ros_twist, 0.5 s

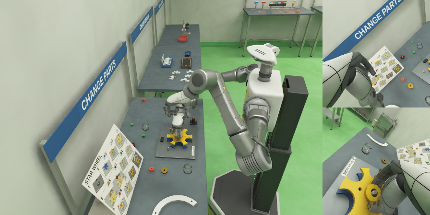R 501 176 75, 1 1 -100, -3 100 1, 40, tips 13 18 134, 26 74 135, 7 75 135, -11 47 60. L 417 508 473, 0 0 -100, -100 0 0, 33, tips 14 -17 124, 16 -84 126, 6 -47 80, -11 -44 71. Base. Camera 185 1274 1070, 30 -77 -56, -94 -34 -5

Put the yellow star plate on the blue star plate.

right_twist: {linear: {x: 0.000, y: 0.000, z: -0.020}, angular: {x: 0.00, y: 0.00, z: 0.00}}
right_gripper: {position: 0.027}
right_thumb: {thumb_x: 0.000, thumb_y: -0.039, thumb_z: 0.007}
right_index: {index_x: 0.002, index_y: 0.020, index_z: 0.004}
right_middle: {middle_x: 0.001, middle_y: 0.020, middle_z: 0.007}
right_ring: {ring_x: 0.000, ring_y: 0.000, ring_z: 0.000}
left_twist: {linear: {x: 0.000, y: 0.000, z: 0.000}, angular: {x: 0.00, y: 0.00, z: 0.00}}
left_gripper: {position: 0.032}
left_thumb: {thumb_x: 0.000, thumb_y: 0.000, thumb_z: 0.000}
left_index: {index_x: 0.000, index_y: 0.000, index_z: 0.000}
left_middle: {middle_x: 0.000, middle_y: 0.000, middle_z: 0.000}
left_ring: {ring_x: 0.000, ring_y: 0.000, ring_z: 0.000}
cmd_vel: {linear: {x: 0.000, y: 0.000}, angular: {z: 0.000}}
